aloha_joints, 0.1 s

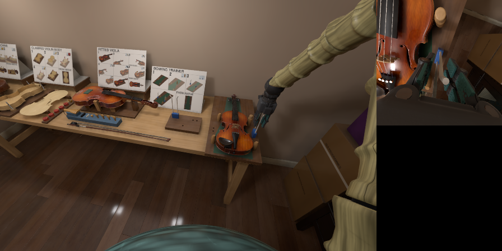R joints 134 24 -5 94 -19 -38 11, 758 -475 115, 0 1 -100, -30 -96 -1, 31. Torso joints 674. Base. Head -5 43. Camera 133 -8 706, 73 -6 -68, -9 -100 0
[2.336, 0.414, -0.095, 1.640, -0.332, -0.670, 0.195, 0.28, 0.674, 0.000, 0.000, 0.000, -0.087, 0.750]

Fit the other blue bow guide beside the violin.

[2.337, 0.414, -0.095, 1.640, -0.332, -0.671, 0.195, 0.34, 0.674, 0.000, 0.000, 0.000, -0.086, 0.751]
